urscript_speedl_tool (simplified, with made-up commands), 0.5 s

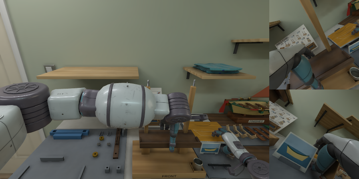R 492 540 587, 2 65 76, 2 -76 65, 43, tips 21 27 153, 34 90 155, 9 90 154. L 160 419 485, 0 100 1, 0 1 -100, 115, tips 22 10 153, 33 -126 155, 9 -126 155. Base. Head 0 20. Camera 1389, 0 34 94, 100 0 0

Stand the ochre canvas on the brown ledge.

right: speedl(in_tool([-0.001, 0.039, 0.026, -0.07, 0.00, 0.00]), a=5)
right: rq_move(167)
right: set_thumb([0.000, 0.004, 0.001])
right: set_index([0.000, -0.002, 0.000])
right: set_middle([0.000, -0.002, 0.000])
left: speedl(in_tool([0.000, 0.000, 0.000, 0.00, 0.00, 0.00]), a=5)
left: rq_move(7)
left: set_thumb([0.000, 0.000, 0.000])
left: set_index([0.000, 0.000, 0.000])
left: set_middle([0.000, 0.000, 0.000])
set_base([0.000, 0.000, 0.000])
set_head([0.00, 0.00])
